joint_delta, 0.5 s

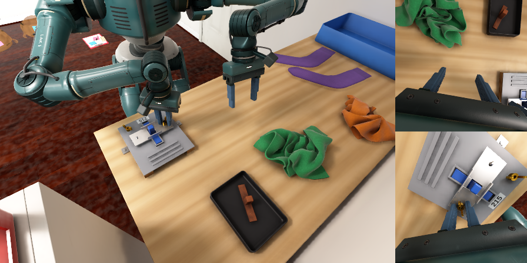R joints 71 15 -78 101 -107 101 108, 398 2 49, 1 -1 -100, -42 -91 0, 21. L joints 93 62 -89 123 -105 86 71, 446 249 132, 34 5 -94, 16 -99 1, 70. Torso joints 287. Base. Camera 817 -13 539, -57 18 -80, 27 96 2

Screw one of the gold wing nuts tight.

R553494489492550491506485 B500500500
